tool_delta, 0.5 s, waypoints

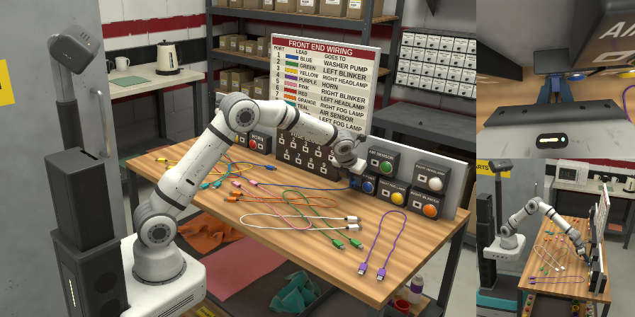R 415 701 1364, 39 83 39, 71 0 -71, 17. Base. Camera 748, 0 41 91, 100 0 0

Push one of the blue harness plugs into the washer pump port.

R500500500500500500512 B500500500
